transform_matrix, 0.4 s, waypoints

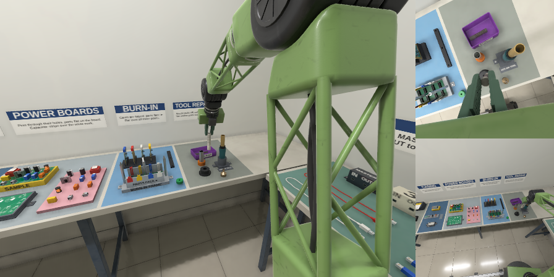R 775 45 966, 40 1 -92, 3 -100 0, 16. Base. Head -10 22. Camera 31 179 1248, 91 -16 -37, -17 -99 0
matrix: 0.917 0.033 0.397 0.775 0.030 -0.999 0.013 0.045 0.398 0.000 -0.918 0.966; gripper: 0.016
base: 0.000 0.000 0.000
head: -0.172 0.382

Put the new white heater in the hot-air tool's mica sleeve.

matrix: 0.915 -0.046 0.401 0.821 -0.043 -0.999 -0.015 -0.032 0.401 -0.003 -0.916 1.035; gripper: 0.000
head: -0.175 0.382
